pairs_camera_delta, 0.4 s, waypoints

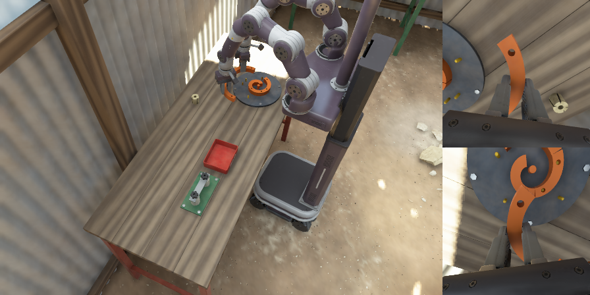R 113 -424 1783, 0 58 81, 19 80 -57, 22. L 22 -289 1698, 0 59 81, -95 26 -19, 22. Base. Camera 2161, -1 -58 -81

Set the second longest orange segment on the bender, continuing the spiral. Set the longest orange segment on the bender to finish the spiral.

R: position x=+0 y=-1 z=-1 rotation rx=+0.2 ry=-0.1 rz=-0.5 grip=-20 | L: position x=+1 y=-1 z=-1 rotation rx=+0.1 ry=-0.1 rz=+0.0 grip=-10 | base forward=-33 left=-51 turn_left=-3.7
